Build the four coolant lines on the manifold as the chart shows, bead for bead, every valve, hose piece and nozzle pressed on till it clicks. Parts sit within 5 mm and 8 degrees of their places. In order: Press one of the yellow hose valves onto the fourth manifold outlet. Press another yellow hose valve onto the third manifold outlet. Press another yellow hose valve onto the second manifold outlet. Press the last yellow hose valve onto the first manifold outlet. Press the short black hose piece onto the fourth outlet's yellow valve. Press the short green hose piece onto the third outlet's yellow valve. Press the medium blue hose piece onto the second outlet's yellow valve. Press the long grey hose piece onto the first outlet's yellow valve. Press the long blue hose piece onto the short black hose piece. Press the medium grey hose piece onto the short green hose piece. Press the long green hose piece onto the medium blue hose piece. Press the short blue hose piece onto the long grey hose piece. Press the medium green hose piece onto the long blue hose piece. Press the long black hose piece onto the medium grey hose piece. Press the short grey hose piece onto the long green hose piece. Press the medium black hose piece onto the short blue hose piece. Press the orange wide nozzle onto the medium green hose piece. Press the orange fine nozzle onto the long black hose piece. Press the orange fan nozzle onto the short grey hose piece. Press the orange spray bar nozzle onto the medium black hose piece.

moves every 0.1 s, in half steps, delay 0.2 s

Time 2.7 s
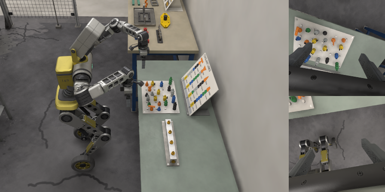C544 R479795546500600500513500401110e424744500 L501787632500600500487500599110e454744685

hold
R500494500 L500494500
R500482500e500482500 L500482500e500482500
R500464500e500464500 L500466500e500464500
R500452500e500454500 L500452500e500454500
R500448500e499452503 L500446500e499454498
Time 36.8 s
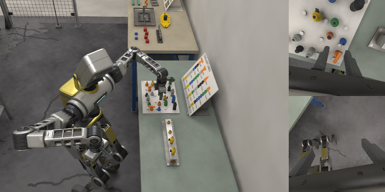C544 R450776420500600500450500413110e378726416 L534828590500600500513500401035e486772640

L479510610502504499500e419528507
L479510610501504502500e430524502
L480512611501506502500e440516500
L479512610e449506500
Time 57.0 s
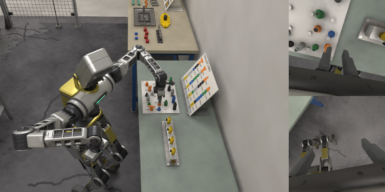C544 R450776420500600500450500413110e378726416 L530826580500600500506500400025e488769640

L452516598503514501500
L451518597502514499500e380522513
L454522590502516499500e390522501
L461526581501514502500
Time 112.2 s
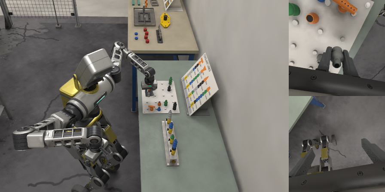C544 R450776420500600500450500413110e378726416 L515839604501600500401500483025e459768646

L531446412501496502500e602498487
L533458402
L536466399500496500500
L536472399
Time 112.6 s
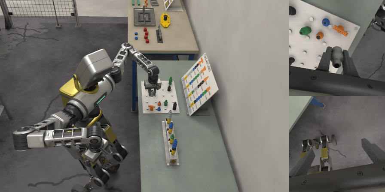C544 R450776420500600500450500413110e378726417 L521824587500600500402500481025e473768645

L536474399497498499500
L536476399497496499500
L535476397
L535474397500498500500e588476414
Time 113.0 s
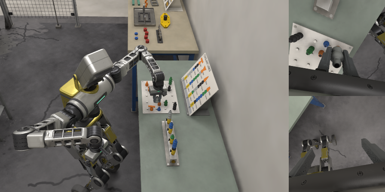C544 R450776420500600500450500413110e378726417 L529817562500600500402500478025e504764630

L536474399500496500500e575470411
L537474401
L536474399499496498500
L536476399
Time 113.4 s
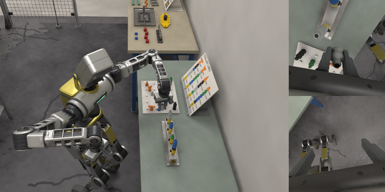C544 R450776420500600500450500413110e378726417 L537812540500600500403500476025e521759610

L536478399499498498500
L536486399500496500500
L534496400
L530518410497498499500
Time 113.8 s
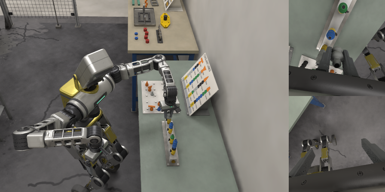C544 R450776420500600500450500413110e378726417 L544807518500600501404500473025e529755588

L527536427
L521550455499498498500
L511550477
L505540491
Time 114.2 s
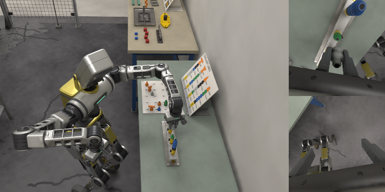C544 R450776420500600500450500413110e378726417 L549813502500600500404500472025e531758571

L502526499
L500512500500498500500
hold
L500500500500500500500
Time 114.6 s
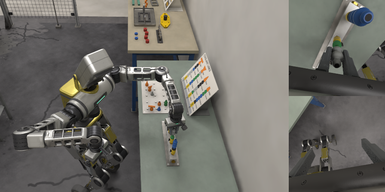C544 R450776420500600500450500413110e378726417 L550819501500600500404500471025e532761570

hold
L501502502
L501512502
L501522502
L500524500
L500522500
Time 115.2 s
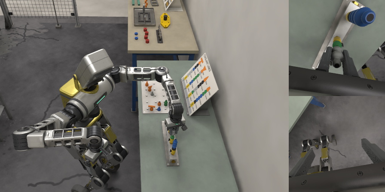C544 R450776420500600500450500413110e378726417 L550820501500600500404500471025e532761570

L500520500
L500522504501500502500
L500528504
L498532505504500503500
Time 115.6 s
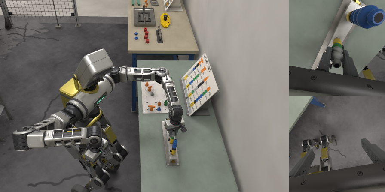C544 R450776420500600500450500413110e378726417 L550824501501600500404501471025e532763570

L498534505
hold
hold
L500518504501500502500
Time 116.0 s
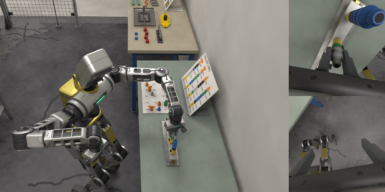C544 R450776420500600500450500413110e378726417 L550824501500600500404500471025e532764570

L501504502500500500500
L501498502
L500496500
hold
